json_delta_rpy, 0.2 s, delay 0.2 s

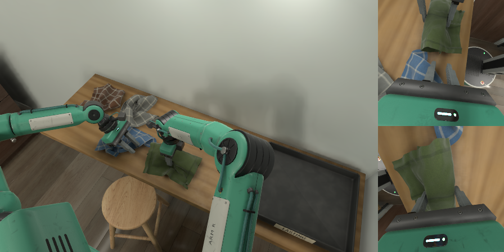R 572 94 32, 0 -1 -100, 100 9 0, 67. L 527 247 49, 6 -64 -77, -100 -8 -1, 27. Base. Camera 133 -191 927, 53 26 -80, 44 -90 0

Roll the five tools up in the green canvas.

{"right": {"position": {"x": 0.1, "y": -0.1, "z": 2.8}, "grip": 0.59}}
